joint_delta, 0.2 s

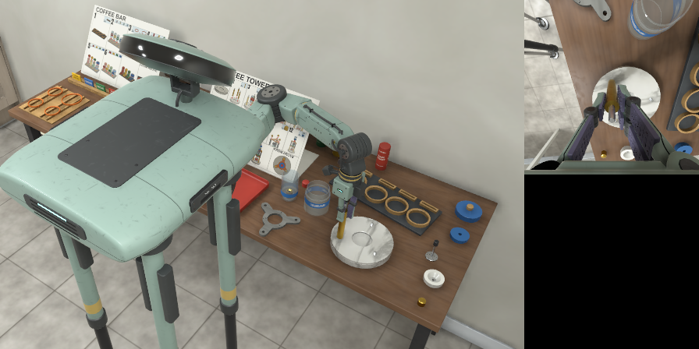R joints -10 95 76 125 -103 -98 -19, 453 -304 133, 0 0 -100, 99 -13 0, 18. Torso joints 606. Base. Camera -608 -697 1253, 63 40 -66, 55 -83 2

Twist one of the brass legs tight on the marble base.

R500499500499502500799494 B500500500
